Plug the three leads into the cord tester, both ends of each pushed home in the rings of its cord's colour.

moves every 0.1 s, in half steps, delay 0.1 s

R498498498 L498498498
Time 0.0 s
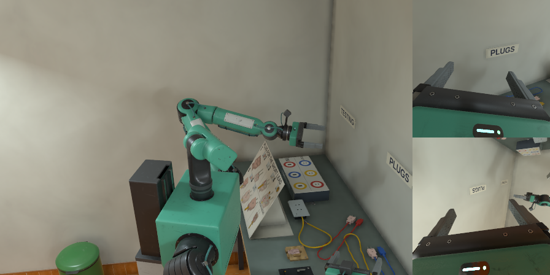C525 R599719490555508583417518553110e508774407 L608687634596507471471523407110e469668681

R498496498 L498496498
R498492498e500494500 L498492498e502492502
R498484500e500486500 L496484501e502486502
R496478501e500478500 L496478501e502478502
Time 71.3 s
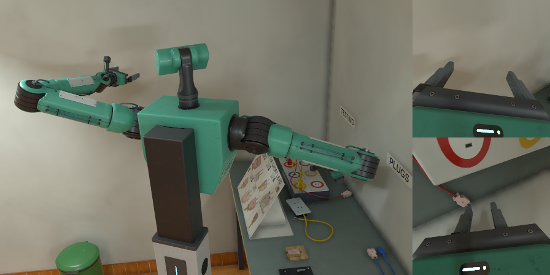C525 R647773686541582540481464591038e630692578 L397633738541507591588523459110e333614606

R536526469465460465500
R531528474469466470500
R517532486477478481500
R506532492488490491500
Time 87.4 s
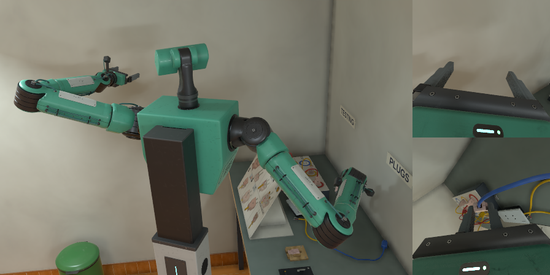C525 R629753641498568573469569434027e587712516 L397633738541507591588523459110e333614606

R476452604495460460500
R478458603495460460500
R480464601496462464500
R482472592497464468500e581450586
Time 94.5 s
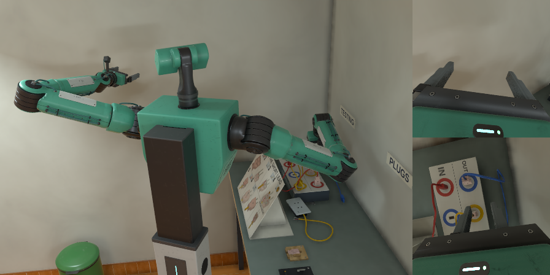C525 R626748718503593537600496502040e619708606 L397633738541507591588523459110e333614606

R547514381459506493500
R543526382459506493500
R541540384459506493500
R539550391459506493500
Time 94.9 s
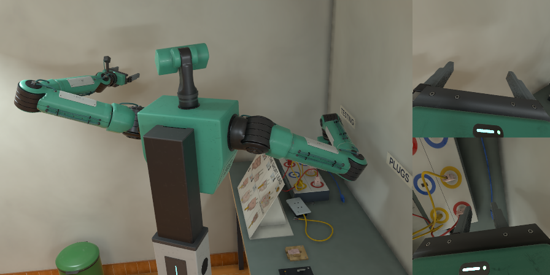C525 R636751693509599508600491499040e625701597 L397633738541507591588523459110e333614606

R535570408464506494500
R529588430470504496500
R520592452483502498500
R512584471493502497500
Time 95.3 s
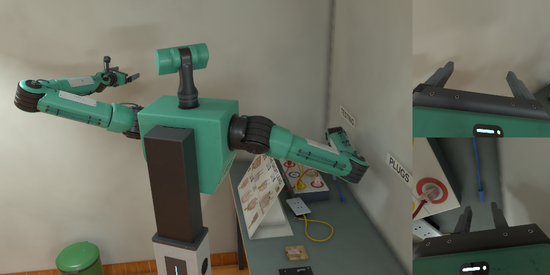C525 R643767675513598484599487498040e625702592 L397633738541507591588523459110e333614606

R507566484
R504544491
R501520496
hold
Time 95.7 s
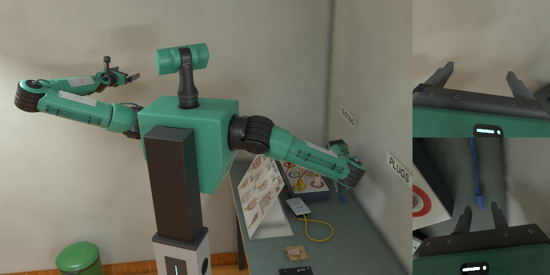C525 R645780672513597482599486498040e622706592 L397633738541507591588523459110e333614606

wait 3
R500498498
hold
hold
R502512500500498500490
R502528502500496500500
R502538502
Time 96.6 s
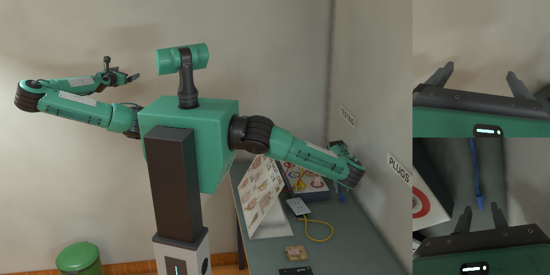C525 R645781672513598482599486499031e622707592 L397633738541507591588523459110e333614606

R504536501502498500500
R502530502
R502522500
hold
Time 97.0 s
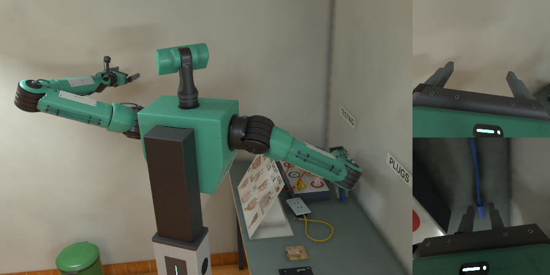C525 R646789673514598483599486500030e620710594 L397633738541507591588523459110e333614606

hold
R500498498
hold
R500498500500500500470
R500498500
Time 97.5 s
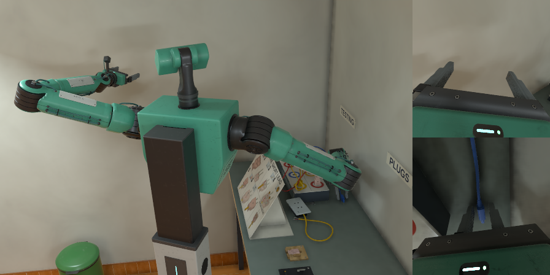C525 R646791672514598483599486500030e620711595 L397633738541507591588523459110e333614606

hold
hold
R499498494
R499494480
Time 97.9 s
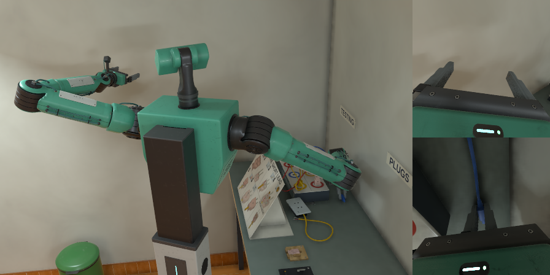C525 R646791673514598483599486500013e620711595 L397633738541507591588523459110e333614606

R499490459500498502500
R499490434499494504500
R497492416500490508500e523466429
R496496409499482515500
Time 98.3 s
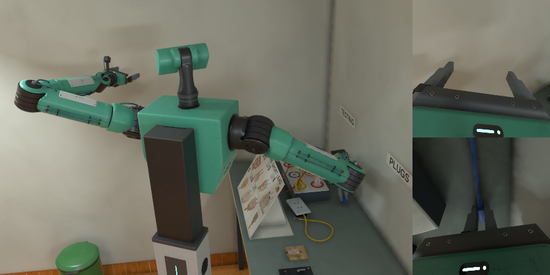C525 R646790665513598483599487502013e622708587 L397633738541507591588523459110e333614606

R495500407498478519500
R497504415497482515500
R498506429498490511500
R498508447
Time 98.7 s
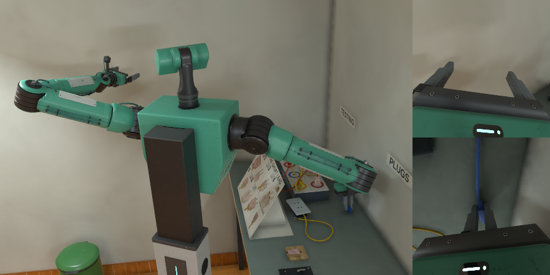C525 R645790646505599483599498516013e626699571 L397633738541507591588523459110e333614606

R498506464
R498502480
R498500492
hold
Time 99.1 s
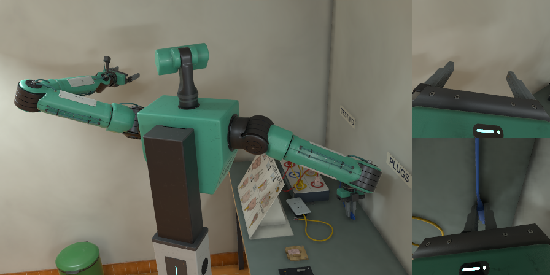C525 R645791638503599483598500517013e627695565 L397633738541507591588523459110e333614606

hold
R500500498500498500511
hold
hold
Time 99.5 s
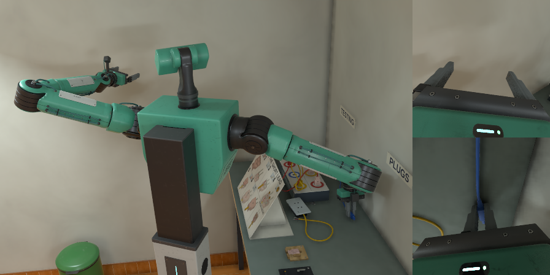C525 R645791637502599483598501518022e627695565 L397633738541507591588523459110e333614606

hold
R500498498495500497500
R500498498485500495500
R500498498470500494500
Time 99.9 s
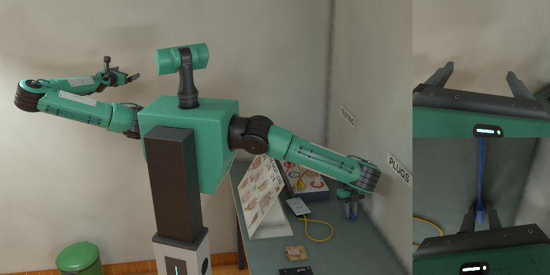C525 R645791637504598480598500518024e626696566 L397633738541507591588523459110e333614606

R500496500459500493500
R500496498453500492500
R499494496451500491500
R499496494450500489500
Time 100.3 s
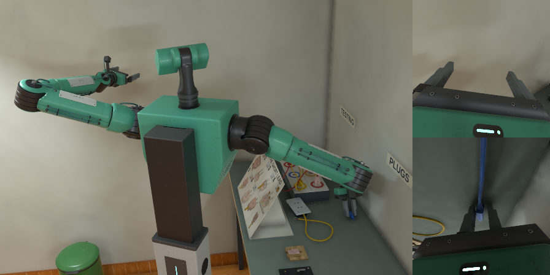C525 R645791637508587452598501518024e624703578 L397633738541507591588523459110e333613606

R499496494451500491500
R499496494457500491500
R499500496468500493500
R501502496479500497500
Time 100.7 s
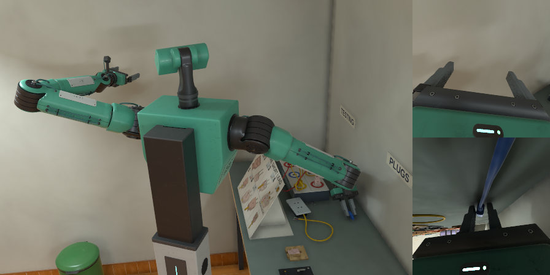C525 R645790636513566426598500517024e619711595 L397633738541507591588523459110e333614606

R501506496
R499508496
R499508496502498500500
hold
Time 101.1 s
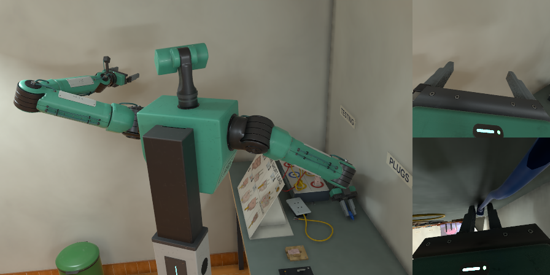C525 R645790636514560421598500517024e617713601 L397633738541507591588523459110e333614606

hold
hold
R501508496502500502476
hold
hold
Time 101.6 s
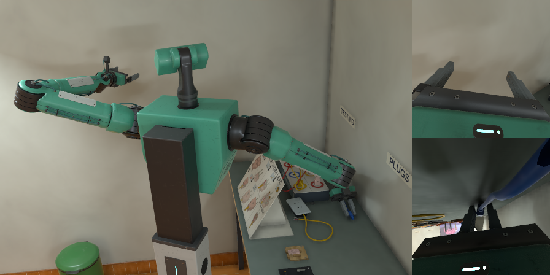C525 R645790636515560421598500518023e617713601 L397633738541507591588523459110e333614606

hold
R499498496507498503500
R498478498515496505500
R495448505527492508500
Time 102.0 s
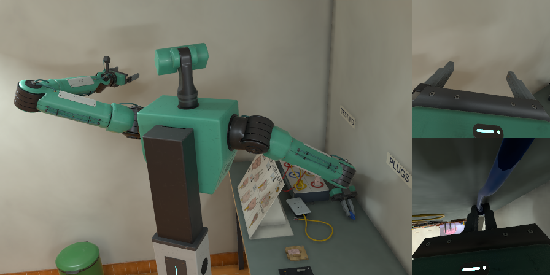C525 R645790636515561422598500519013e618712600 L397633738541507591588523459110e333614606

R491424516540486513500
R487408532549480516500e543428420
R482402547553480517500
R478400558550476520500
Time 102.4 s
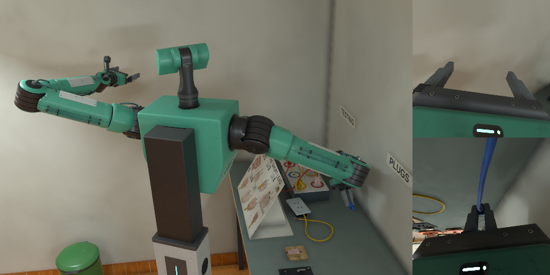C525 R644776640516580443596501529013e626701584 L397633738541507591588523459110e333614606

R475404563541470526500
R472408568532464534500
R467416573527458537500
R459426581525454537500
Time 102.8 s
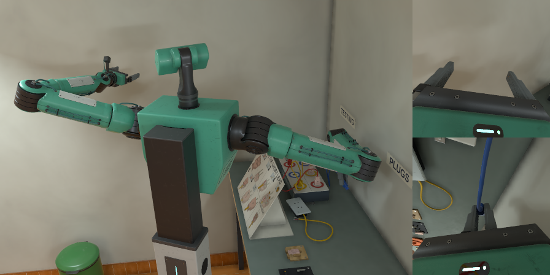C525 R639756654508596473586507550013e630690577 L397633738541507591588523459110e333614606

R450440587525454537500
R447450592525454537500
R444456597525454537500
R442460597525454537500
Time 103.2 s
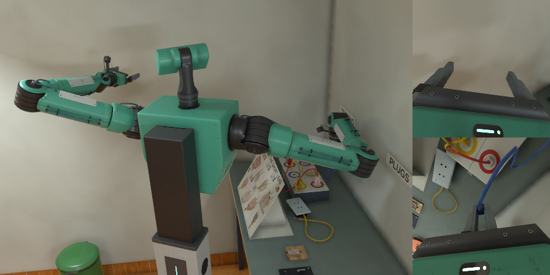C525 R629742672487599490561516578013e630692585 L397633738541507591588523459110e333614606

R439466594525454537500
R436480588525452539500
R430500581525452539500
R428526572524456535500
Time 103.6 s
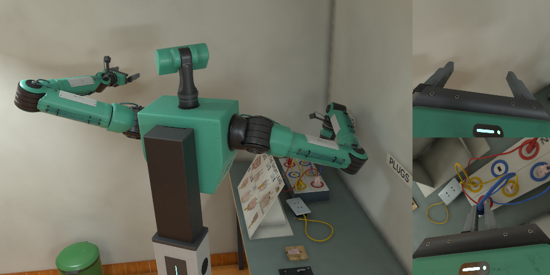C525 R616736693461592498525513596013e625697603 L397633738541507591588523459110e333614606

R428550562521462530500
R434572552515474521500
R444592541507488511500
R459594528e464530533
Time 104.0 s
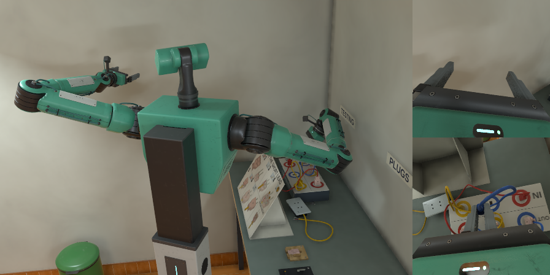C525 R601746708441581497496501600013e616706618 L397633738541507591588523459110e333614606

R477582516
R493560506
R498544500
R500526498
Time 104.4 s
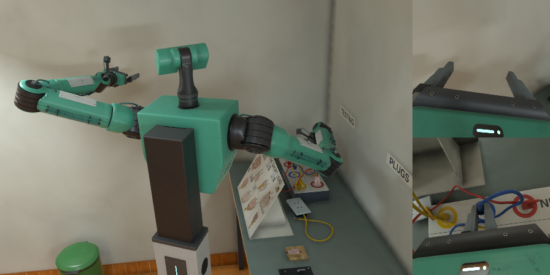C525 R595764712440580496494500600013e610711623 L397633738541507591588523459110e333614606

hold
hold
R500498498
hold
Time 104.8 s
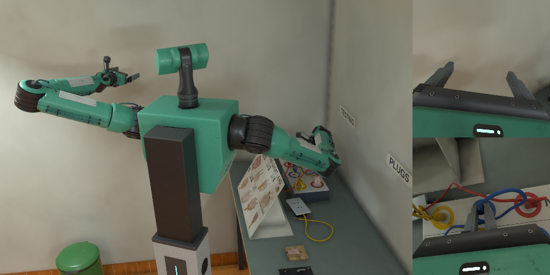C525 R595767712440580497494500600013e609712624 L397633738541507591588523459110e333614606

R500502498
R500506500
R500510500500500498500
R500510498
R500510498
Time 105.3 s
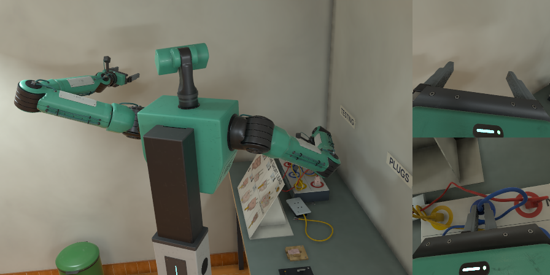C525 R595769713441580497494500600013e608713624 L397633738541507591588523459110e333614606

R500510498
R500508498
R499508496
R500508498
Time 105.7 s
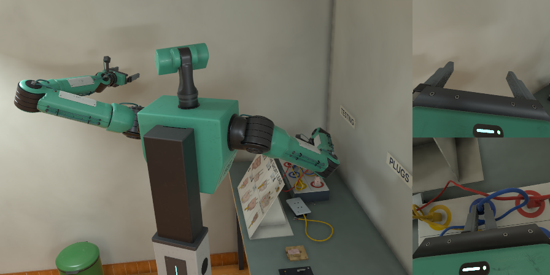C525 R595771713441581496494500600013e608713625 L397633738541507591588523459110e333614606

hold
hold
R500510498
R500516498
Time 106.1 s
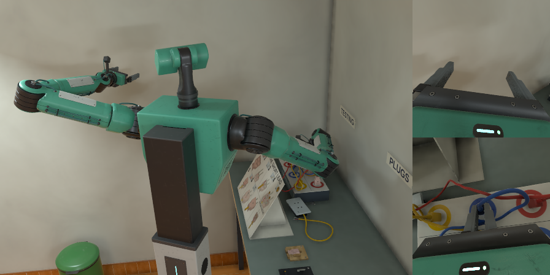C525 R595772712441580496494501600013e607713625 L397633738541507591588523459110e333614606

R500522498
R500526498
R500532498
R502532498
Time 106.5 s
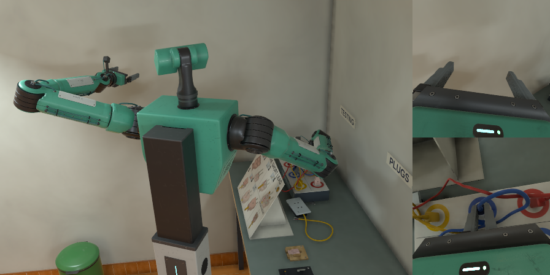C525 R595774712441580496494500600013e606714626 L397633738541507591588523459110e333614606

R502538498502502498500
R502542498
hold
R502540498
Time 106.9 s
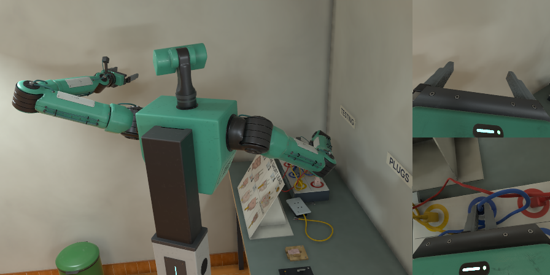C525 R595774712440580497494500600013e606714627 L396633737541506591588522459110e333613606

R502528498
R502516498
R500506498
R500500498
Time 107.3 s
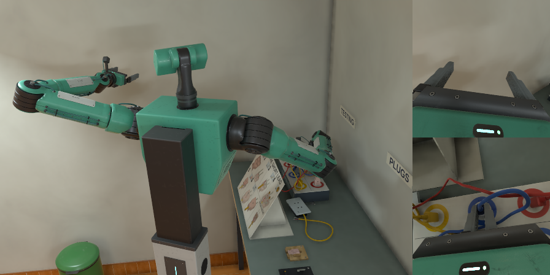C525 R595774712440580497494500600013e606714626 L397633737541507591588523459110e333613606

R500498498
hold
hold
hold
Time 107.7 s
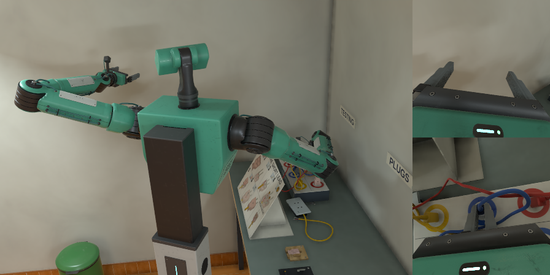C525 R595774712441580497495500600013e607715625 L397633738541507591588523459110e333614606

R502498498500500500515
hold
hold
R500498498
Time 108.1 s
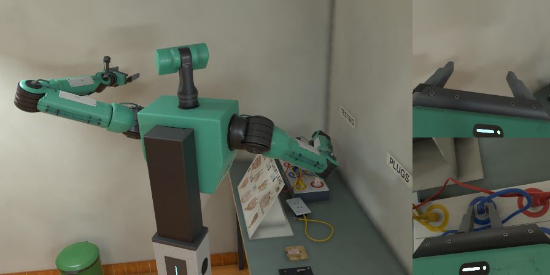C525 R595774712441580497495500600028e607714625 L397633738541507591588523459110e333614606

R502496498
R508488498
R516478500
R525466501
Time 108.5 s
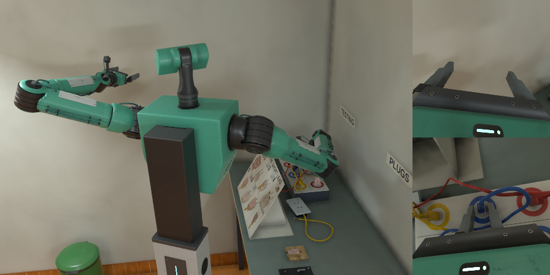C525 R596772712441581497495500600028e607714625 L397633738541507591588523459110e333614606

R531456499
R535444500
R535436500
R526432498e521468501
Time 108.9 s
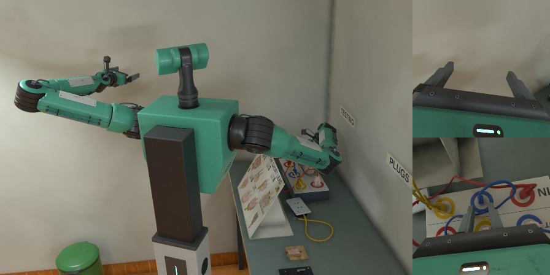C525 R603762713441581497495500600028e610710625 L397633738541507591588523459110e333614606

R514432497e520470499
R507442496
R503458497
R500478498
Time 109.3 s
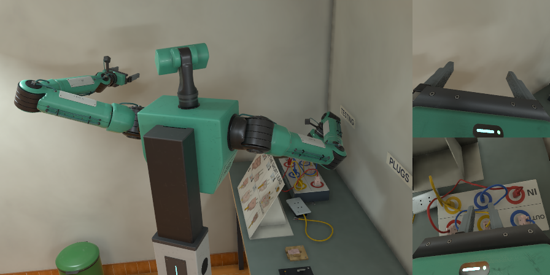C525 R606749713441581497495500600028e614704625 L397633738541507591588523459110e333614606

R500492498
hold
hold
R501482496501500494540
R505464493501500487540
